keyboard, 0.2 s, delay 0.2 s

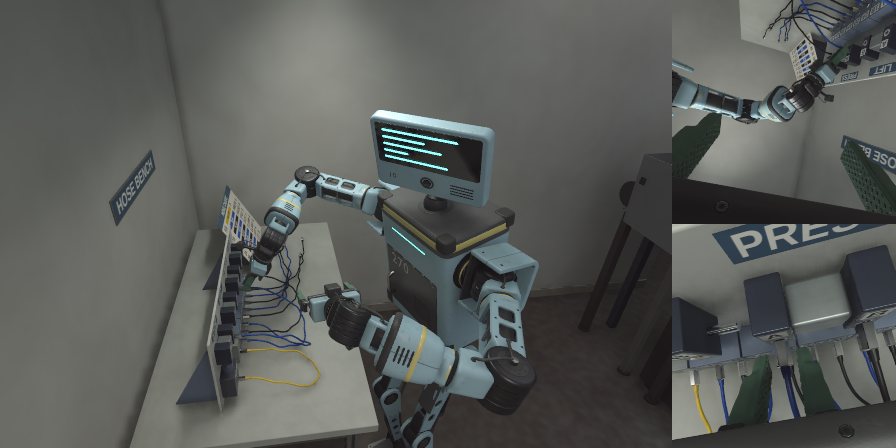R -311 886 1142, -50 86 -8, -14 1 99, 25. L -26 635 795, -28 33 90, -96 0 -29, 110. Base. Camera 1085, 0 49 87, 100 -1 0

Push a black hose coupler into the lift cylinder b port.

R> d17 r16 w31 e6
